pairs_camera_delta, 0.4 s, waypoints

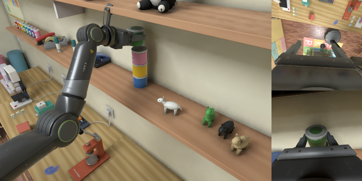R -1 -217 721, 68 -22 70, 72 39 -58, 64. L -835 -230 820, 3 82 58, 77 35 -54, 110. Camera 1034, -3 -82 -58

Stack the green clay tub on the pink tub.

R: position x=+10 y=+6 z=-6 rotation rx=+0.1 ry=+0.1 rz=-0.1 grip=-2 | L: position x=-1 y=+0 z=+1 rotation rx=+0.1 ry=+0.0 rz=+0.0
